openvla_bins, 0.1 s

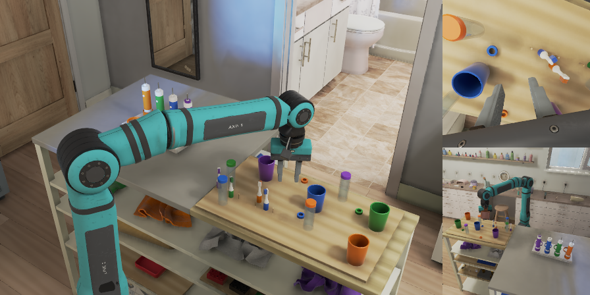R 195 85 1434, 0 84 55, -100 -3 6, 36. Base. Camera 1856, -1 -84 -55

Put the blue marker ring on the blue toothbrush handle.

133 144 131 128 131 130 85 128 128 128
